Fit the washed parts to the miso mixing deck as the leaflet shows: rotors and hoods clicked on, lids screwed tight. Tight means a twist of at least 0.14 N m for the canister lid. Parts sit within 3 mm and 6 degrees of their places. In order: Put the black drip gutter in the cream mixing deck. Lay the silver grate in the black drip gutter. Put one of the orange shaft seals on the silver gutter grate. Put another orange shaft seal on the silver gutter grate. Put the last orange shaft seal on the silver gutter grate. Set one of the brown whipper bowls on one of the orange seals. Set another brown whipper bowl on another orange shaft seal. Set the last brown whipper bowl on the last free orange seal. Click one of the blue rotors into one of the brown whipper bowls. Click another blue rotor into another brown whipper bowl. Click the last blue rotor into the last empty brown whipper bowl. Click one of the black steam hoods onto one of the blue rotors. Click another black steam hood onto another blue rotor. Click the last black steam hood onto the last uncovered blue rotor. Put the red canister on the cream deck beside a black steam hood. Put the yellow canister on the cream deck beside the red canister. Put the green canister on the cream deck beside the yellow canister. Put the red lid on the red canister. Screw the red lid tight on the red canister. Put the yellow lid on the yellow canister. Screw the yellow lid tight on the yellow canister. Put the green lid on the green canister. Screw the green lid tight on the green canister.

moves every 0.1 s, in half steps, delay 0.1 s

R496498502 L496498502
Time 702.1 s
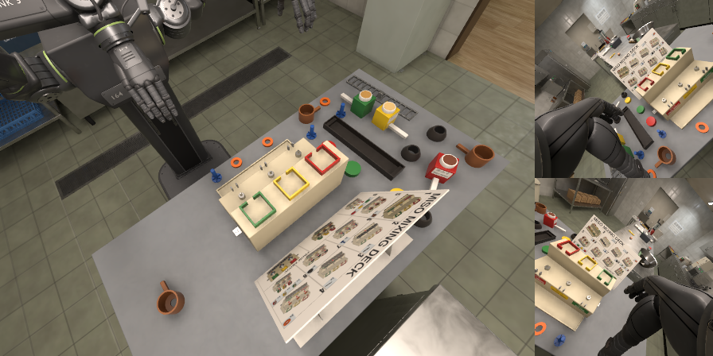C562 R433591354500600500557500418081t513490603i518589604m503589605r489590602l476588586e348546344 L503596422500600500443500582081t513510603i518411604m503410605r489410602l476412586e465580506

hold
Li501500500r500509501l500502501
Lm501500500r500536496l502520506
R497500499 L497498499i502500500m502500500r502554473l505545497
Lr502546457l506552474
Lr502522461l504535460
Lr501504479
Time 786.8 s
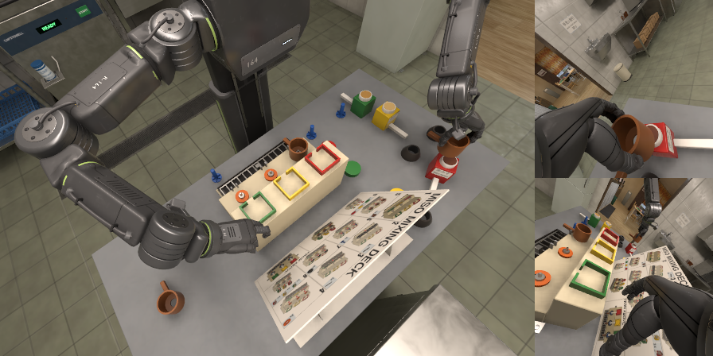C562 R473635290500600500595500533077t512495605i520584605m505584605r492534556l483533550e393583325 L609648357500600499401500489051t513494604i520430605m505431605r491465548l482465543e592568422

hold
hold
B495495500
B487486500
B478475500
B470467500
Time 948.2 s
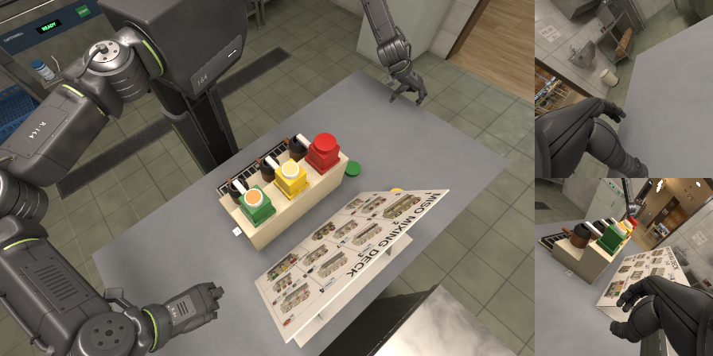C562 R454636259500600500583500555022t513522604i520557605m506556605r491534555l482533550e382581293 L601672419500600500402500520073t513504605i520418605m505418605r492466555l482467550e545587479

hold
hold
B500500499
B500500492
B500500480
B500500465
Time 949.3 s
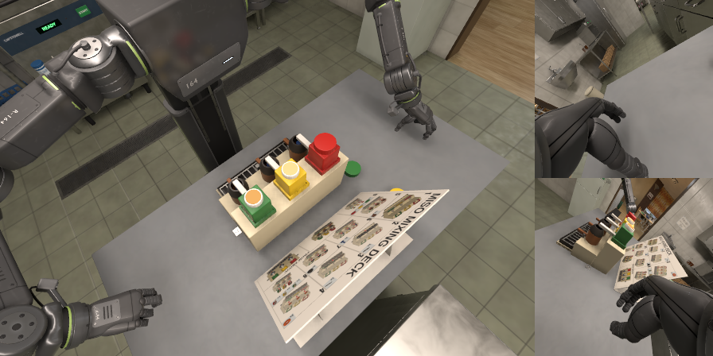C562 R418636258500600500593500536022t513522604i520557605m506556605r491534555l482533550e358581305 L597672380500600500409500541073t513504605i520418605m505418605r492466555l482467550e555587455

L499498503 B500500428
B500500433
B500500441
B500500452
B500500465
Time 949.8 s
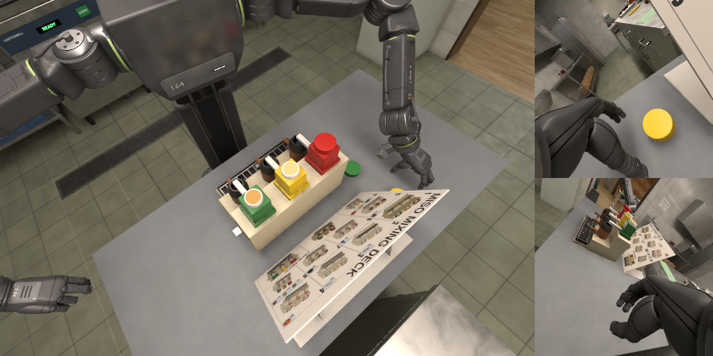C562 R379636265500600500599500511022t513522604i520557605m506556605r491534555l482533550e332581327 L583672340500600500422500562073t513504605i520418605m505418605r492466555l482467550e561587422

B500500479
hold
hold
hold
hold
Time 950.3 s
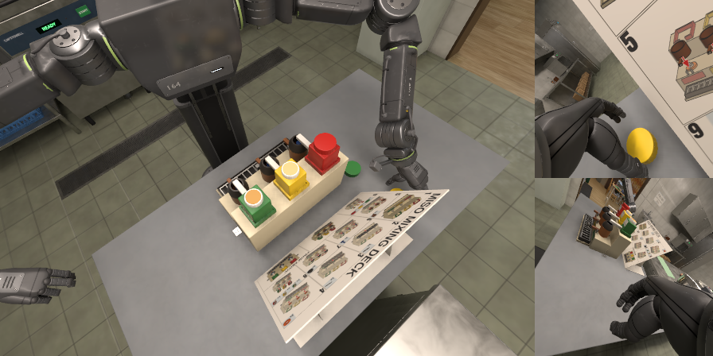C562 R372636268500600500600500506022t513522604i520557605m506556605r491534555l482533550e326581334 L579672333500600500425500566073t513504605i520418605m505418605r492466555l482467550e561587412

hold
L499510503t500499500i500502500m500502500
L498522505500498500500t500496500i500505500m500505500
L498538505t500496500i500505500
L497548504t500496500i500505500m500505500
L499544503t500496500i500505500m500505500
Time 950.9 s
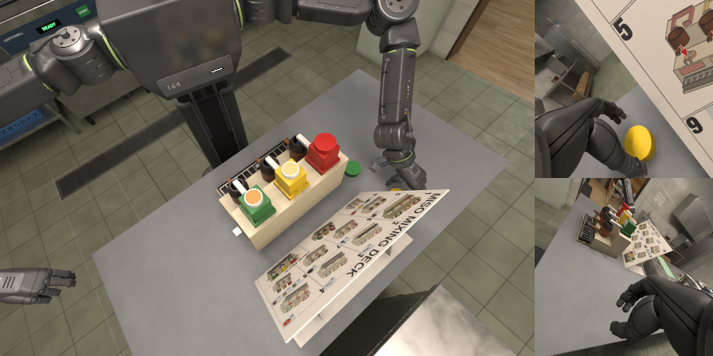C562 R372636268500600500600500506022t513522604i520557605m506556605r491534555l482533550e326581334 L579674333500600500425500566068t513502605i520421605m505421605r492466555l482467550e561589411

L499534503t500496500i500505500m500505500
L499518503t500496500i500505500m500505500
Lt500496500i500505500m500505500
Lt500496500i500505500m500505500
Lt500496500i500505500m500505500
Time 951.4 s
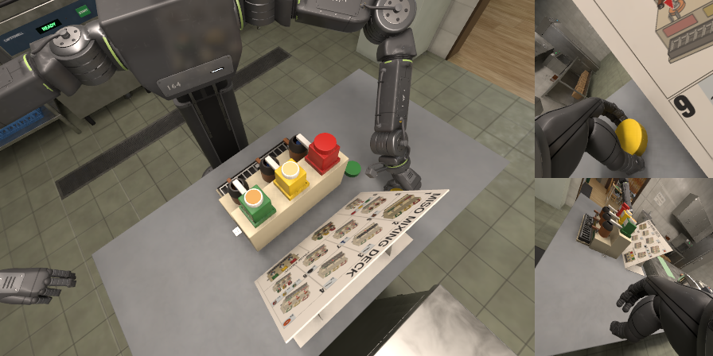C562 R372636268500600500600500506022t513522604i520557605m506556605r491534555l482533550e326581334 L579682333500600500424500565054t513495605i520429605m505429605r492466555l482467550e560592409

L501500502t500496500i500505500m500505500
Li500502500m500502500
Lt500487499i500505500m500505499r500500498l501500498
Lt501477497i499509499m500509498
L499488503t501475496i499511498m500511497r500500497
L499470503t502474496i499514498m500513497l501500498
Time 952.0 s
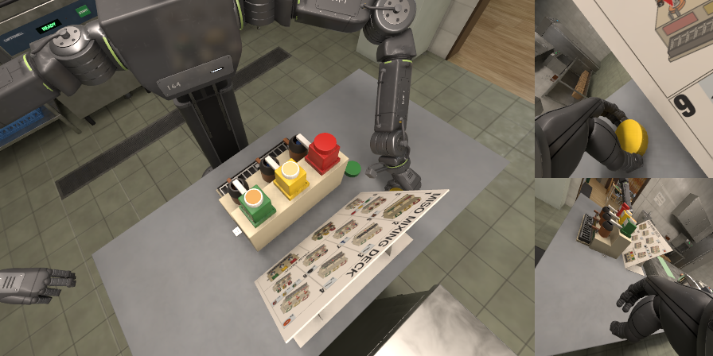C562 R372636268500600500600500506022t513522604i520557605m506556605r491534555l482533550e326581334 L579682333500600500424500565047t513492605i520432605m505433605r492466554l482467549e560592409

L500440500m500514497r500500498
L500412500r500500498l500500498e509458527
L499392503t502474495r500500498l500500498e509454531
L499382503e508450538
L499378503r500500498l500500498
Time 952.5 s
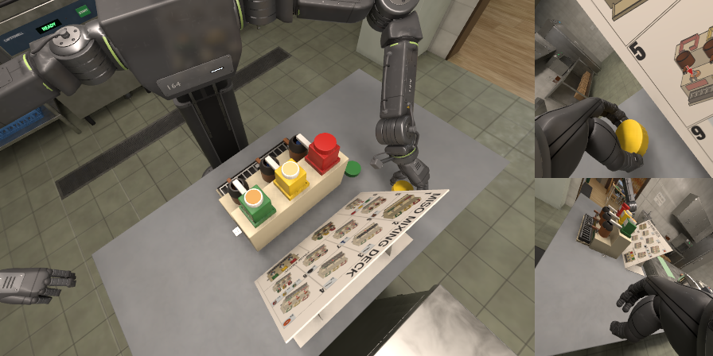C562 R372636268500600500600500506022t513522604i520557605m506556605r491534555l482533550e326581334 L579667333500600499424500565046t513492605i520433605m505434605r492467551l482467546e561586414

L499378503
L485366501500498500500
L464350500500492500500r500499498l500499499
L429328497501486502500e498452510
L393310495501480502500e496440484
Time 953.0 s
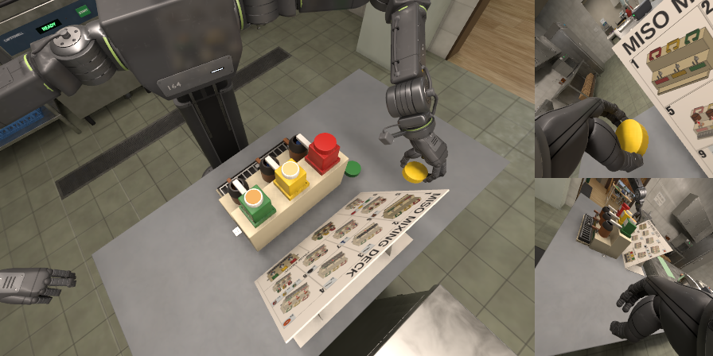C562 R372636268500600500600500506022t513522604i520557605m506556605r491534555l482533550e326582334 L576640333500600499423501563046t513492604i520433605m505433606r492466548l482467544e562578422

L368316494501478502500e489408461
L363342494501478502500r499499499l500499499e476368447
L372370499501476502500e456338444
L370400500503474501500e434326435
L357436500503468501500e414334418
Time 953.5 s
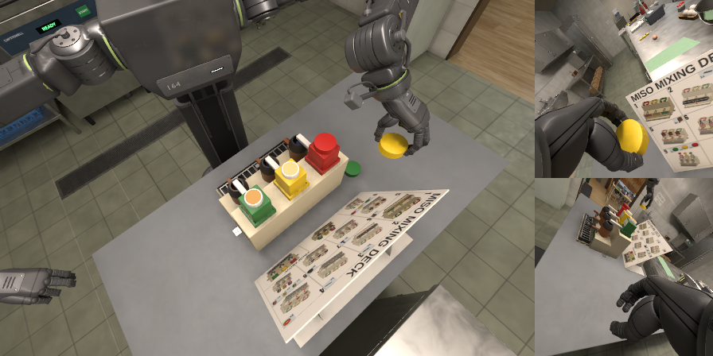C562 R372636268500600500600500506022t513522604i520557605m506556605r491534555l482533550e326581333 L550607331499600498414500551046t513492604i521433605m505433606r491465547l482465543e559559416

L339478500500466500500e390348396
L331518497500466500500e362362376
L333552496500466500500e344388366
L343576495501468502500e345432359
L365584498499472503500e364472371
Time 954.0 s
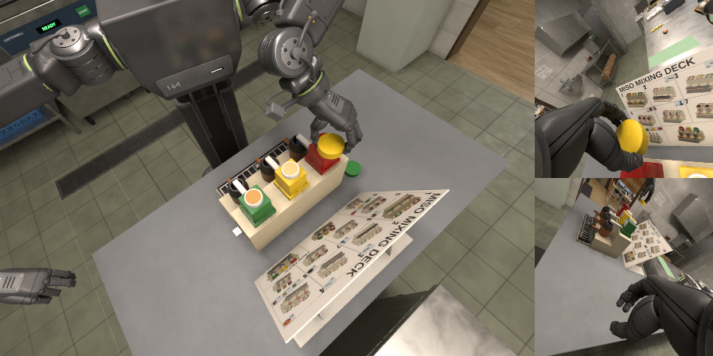C562 R372636268500600500600500506022t513522604i520557605m506556605r491534555l482533550e326581334 L517607329500600498405501531046t513492604i521433605m505433606r491465547l482465543e537528395

L395576501499480503500e399500396
L432562503499486503500e434514426
L463544503
L484528504
L495514503
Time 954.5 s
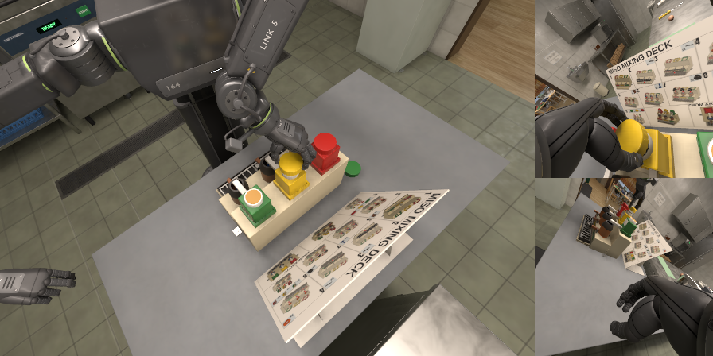C562 R372636268500600500600500506022t513522604i520557605m506556605r491534555l482533550e326581334 L500620329500600498402500518046t513492604i521433605m505433606r491465547l482465543e516526375

hold
hold
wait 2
L501502502
L504506503
L504510503
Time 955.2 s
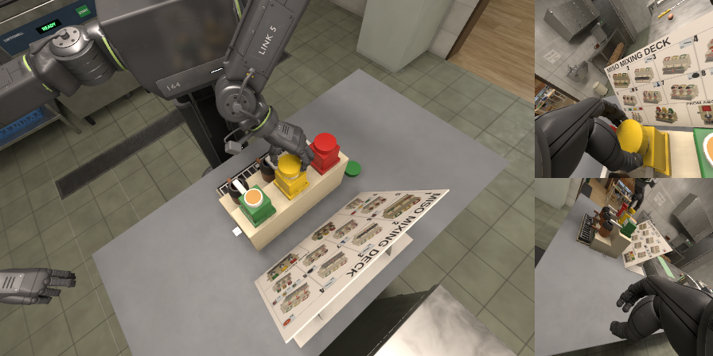C562 R372636268500600500600500506022t513522604i520557605m506556605r491534555l482533550e326581334 L499621329499600498402500518046t513492604i521433605m505433606r491465547l482465543e516527374

L502512504
L501512502
L501512502
hold
hold
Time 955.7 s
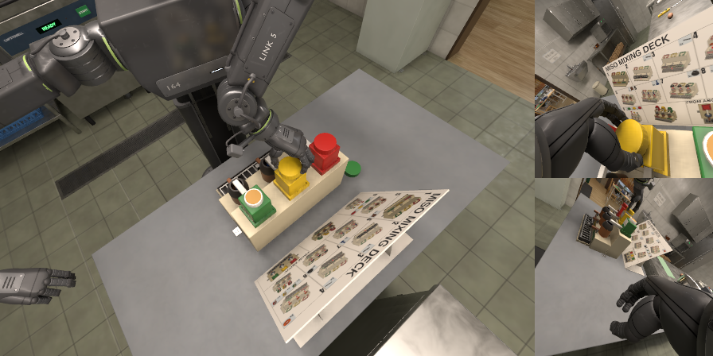C562 R372636268500600500600500506022t513522604i520557605m506556605r491534555l482533550e326581334 L499624329499600498402500519046t513492604i521433605m505433606r491465547l482465543e516528372

L501498502
hold
hold
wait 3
L501500502500544500500
L501502502500588500500e556504537
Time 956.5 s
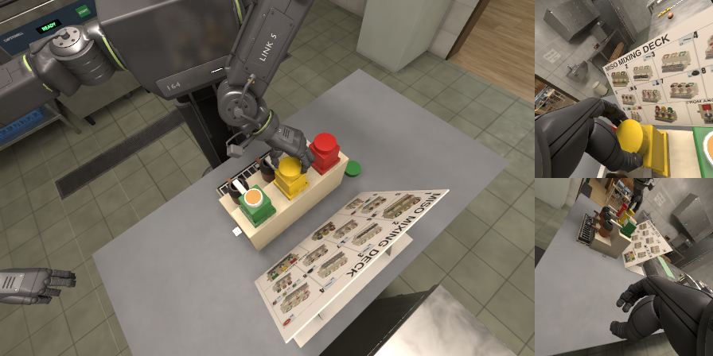C562 R372636268500600500600500506022t513522604i520557605m506556605r491534555l482533550e326581334 L499624329499600498402500519046t513492604i520433605m505433606r491465547l482465543e516528372

L500502500500620500500e602528556
L498502501500632500500e646568573
L498502501501634502500t503474495i498514497m500513496r500499500e665606590
L498502501499636503500e661632603
L499502503498634501500e637640608
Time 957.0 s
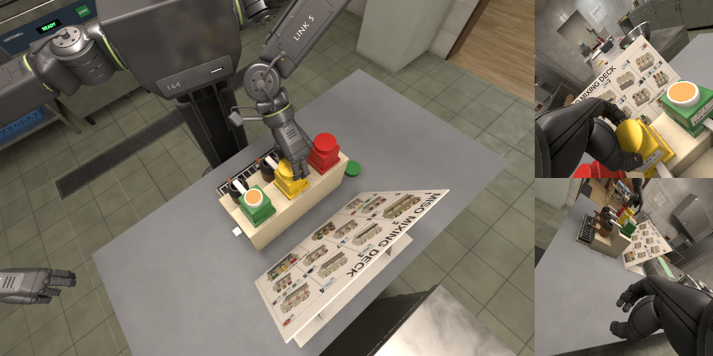C562 R372636268500600500600500506022t513522604i520557605m506556605r491534555l482533550e326582334 L499624328498600501450498586046t513492604i520433605m505434605r491465547l482465543e536536384

L500502504498634501500e601624599
L500502504498632501500e563588578
L500502504499628503500
L498500501497624504500e522554522
L498500501497622504500
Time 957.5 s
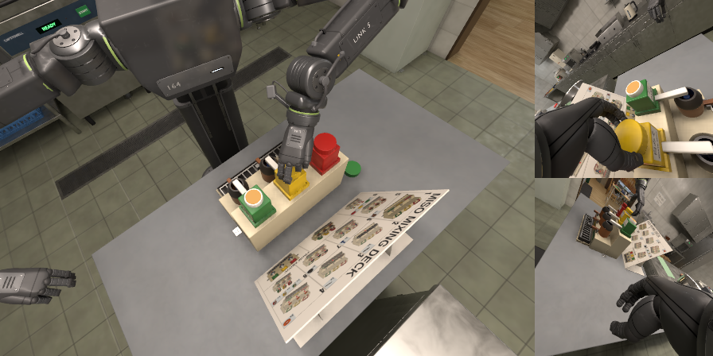C562 R372636268500600500600500506022t513522604i520557605m506556605r491534555l482533550e326581334 L499624328500600503541497591046t514492604i520433605m505433605r491464547l482465543e556557401

L499502503500626504500
L497502504500630504500
L496500504503636505500t500474495
L496500504503638505500
L496500504503638505500e457516401
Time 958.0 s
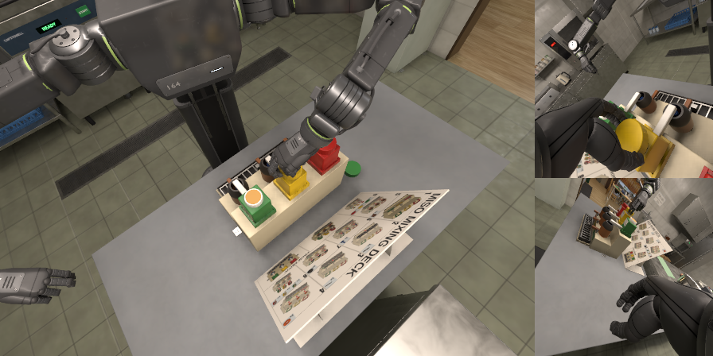C562 R372636268500600500600500506022t513522604i520557605m506556605r491534555l482533550e326581334 L499624328502600502597498524046t515492604i520433605m505434605r491464547l482465543e557568396

L496500506502636504500e444480396
L496500506503610501500t499474495i499514498e444460414
L497498504503568501500
L497498504
hold
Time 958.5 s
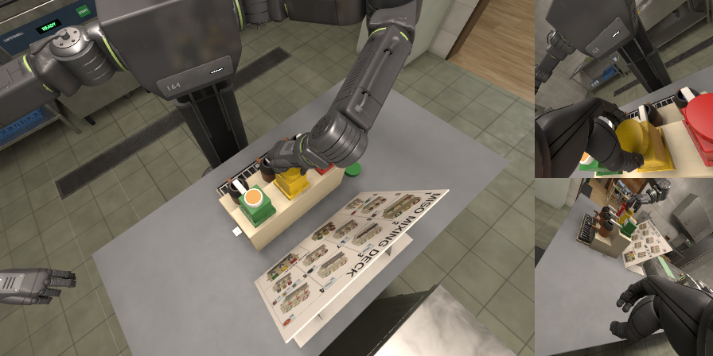C562 R372636268500600500600500506022t513522604i520557605m506556605r491534555l482533550e326582334 L499624329501600501587499451046t514492604i520434605m505434605r491464547l482465543e549566380

hold
hold
L499500503500504500500t500481498i499509499m501508498e495494494
L499500503500506500500t500495500i500503500m500502500e492486493
L499500503500502500500t500501500i500499500m500499500
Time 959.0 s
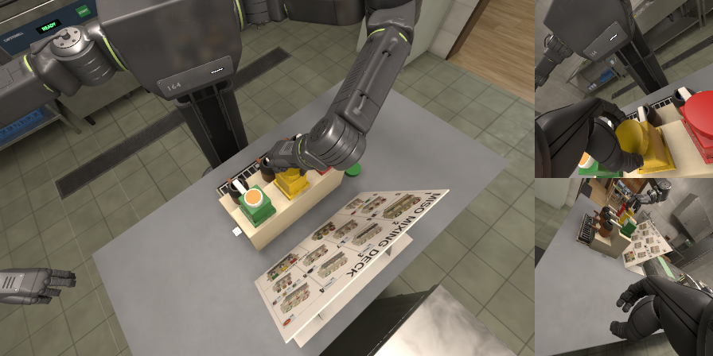C562 R372636268500600500600500506022t513522604i520557605m506556605r491534555l482533550e326582334 L499624329502600502585500448046t513493604i520434605m505434605r491464547l482465543e547565378

L500500504500490500500t500501500i500498500
L499500503500454500500t500501500i500498500m500498500
L501500502498414501500t500501500i500497500m500497500e534490559
L504498503498384501500t500502500i500495500m500495500r500500501l500500501
L504498504498370501500t500501500m500495500r500500503l500501503
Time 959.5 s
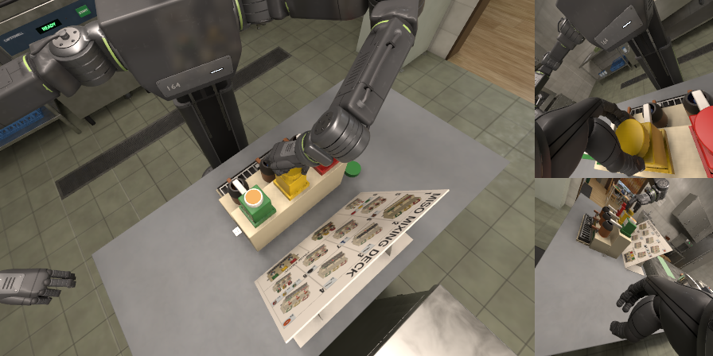C562 R372636268500600500600500506022t513522604i520557605m506556605r491534555l482533550e326581334 L498625328502600502596499474053t513497604i520431605m505431605r491464547l482465543e549563382

L504496503498364501500t499499500r500501503l501502505
L503498501496364502500t499498500r500502505e522468581
L501496502496374502500r500500503l500500503e509456563
L499496503495384503500t500498500r500499503l500500502e494444541
L497496504496392502500r500500502e494458523
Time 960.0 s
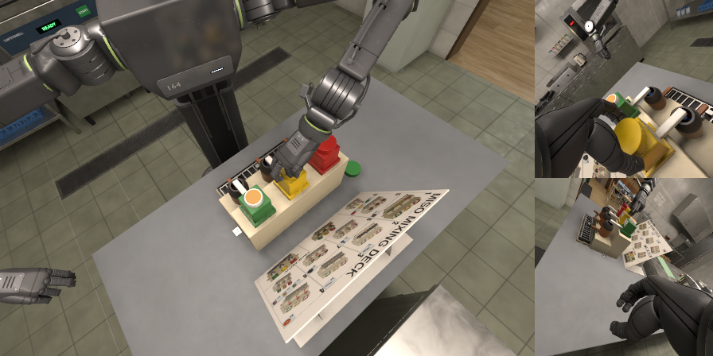C562 R372636268500600500600500506022t513522604i520557605m506556605r491534555l482533550e326582334 L499625328502600503578497562056t513496604i520427605m505427605r492465552l482467548e555557399

L496496504496394502500r500500502l500500501e503498510
L497496504496392502500l500500501
L500496500494382501500r500500501
L502496499493374499500r500501501
L501496497495368498500e461484412
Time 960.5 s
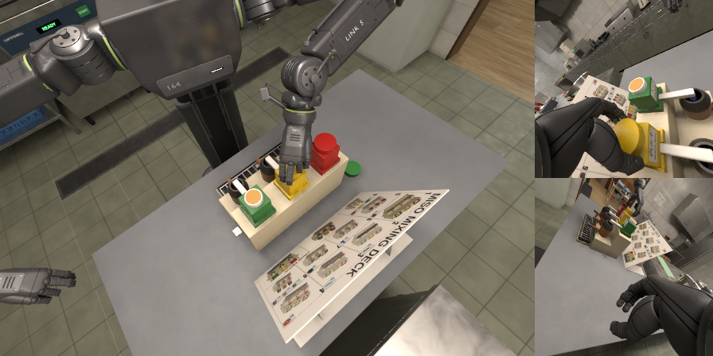C562 R372636268500600500600500506022t513522604i520557605m506556605r491534555l482533550e326581333 L499625329499600503511497599055t513495604i520427605m505427605r492465555l482467550e555555400

L499496498495364498500e428448391
L498496501496364497500e390410383
L499498503498364496500e355386389
L502496504500364496500e332382405
L504496504502366495500e333404425
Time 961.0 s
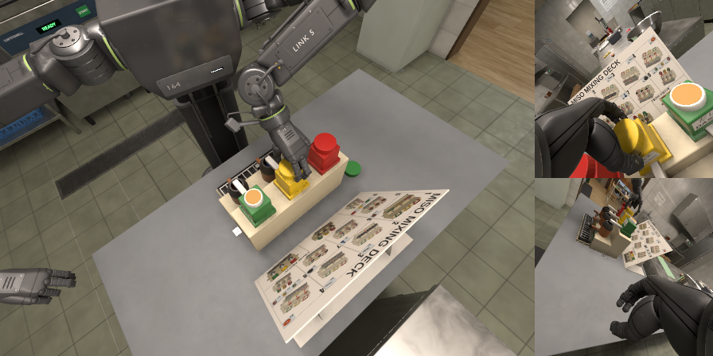C562 R372636268500600500600500506022t513522604i520557605m506556605r491534555l482533550e326581334 L498625329498600500432498574055t513495604i520427605m505427605r492466555l482467550e540544380

L503494505500400496500
L502496504500442496500
hold
hold
hold
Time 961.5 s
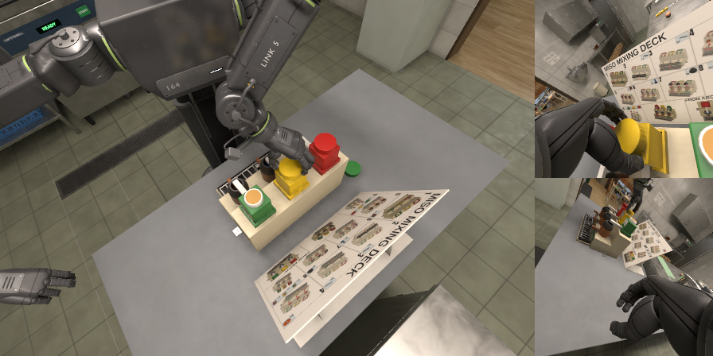C562 R372636268500600500600500506022t513522604i520557605m506556605r491534555l482533550e326581334 L499625329500600500402500519055t513495604i520427605m505427605r492466555l482467550e519532371

hold
L499498503500508500500t500494500i500506500m500505500
L501498502500522500500e504492509
L502498504500562500500t500494500i500501500m500500501
L502498504500602500500t500499500i500501500m500500501
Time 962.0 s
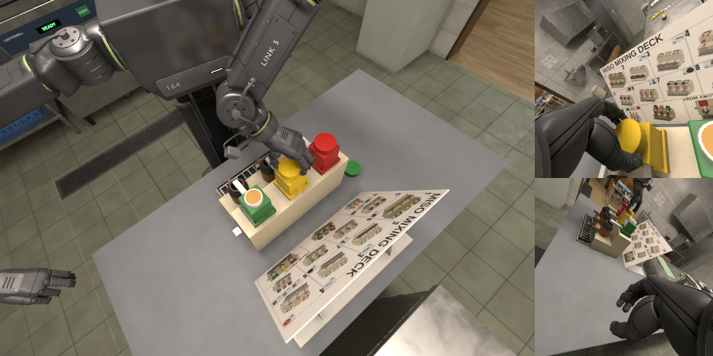C562 R372636268500600500600500506022t513522604i520557605m506556605r491534555l482533550e326581334 L499625329500600500403500523050t513492604i520429605m505429605r492466555l482467550e519531371

L500500504501632502500t500490499i499505500m500505499r500500499e605526573
L499500507501644502500t500481498i499510500m500510498r500500497l501500498e654576593
L501500506499648503500t501475495i499513499m500513497e674624612
L503500505498650501500e662650623
L504500504496648500500t501477495i499514498m500514497r500500498l501500498e621640616
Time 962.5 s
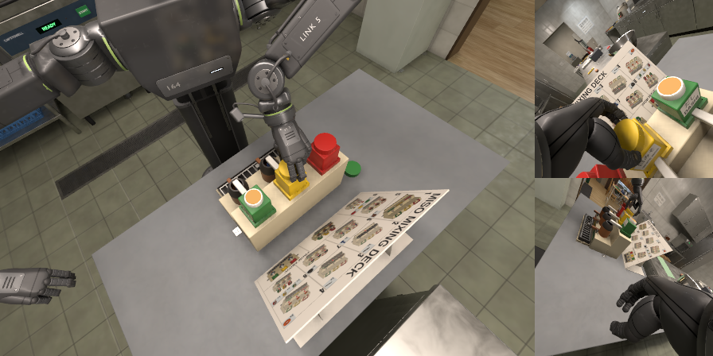C562 R372636268500600500600500506022t513522604i520557605m506556605r491534555l482533550e326581334 L498625329499600502464498593046t513488604i520431605m505429605r492466553l482467548e540539385

L506500504496644500500r500500498e577598596
L505500502496636502500r500500498l500500498
L504498500497626504500r500500498l500500498
L504498498497622504500
L503498496497626504500t502476495r500500498l500499498
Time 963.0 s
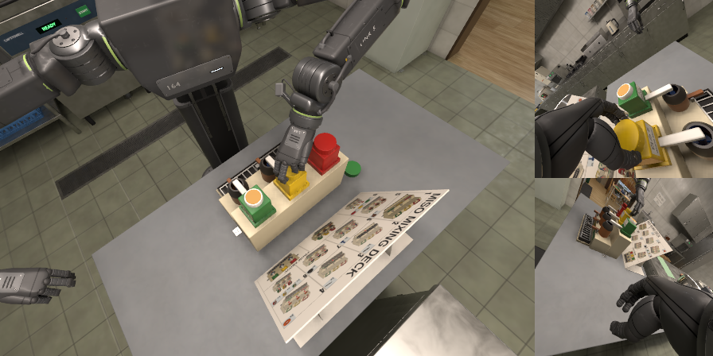C562 R372636268500600500600500506022t513522604i520557605m506556605r491534555l482533550e326581334 L499625329502600502557497582046t513489604i520431605m505430605r492466550l482467545e556557402

L501500497498636505500e496554448
L500500500500644504500
L498498501501650506500t500475495m500512498r500499499l500499499
L496498500501652506500e455526393
L496498500502638504500e444492396
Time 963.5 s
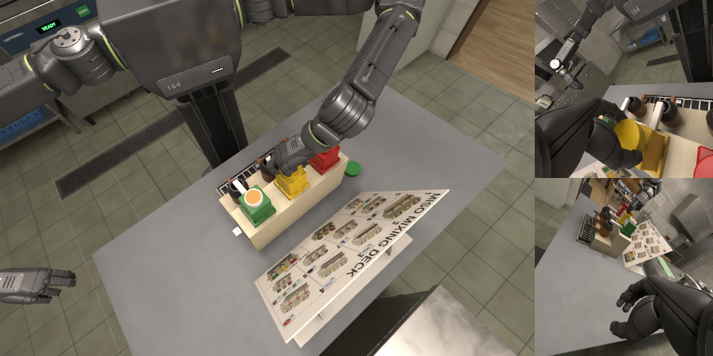C562 R372636268500600500600500506022t513522604i520557605m506556605r491534555l482533550e326582334 L499625329502600500600498498046t515489605i520431605m505430605r492466548l482466543e555567393

L496498502502594504500
Lt499475495r500499499
hold
hold
L499500503500502500500
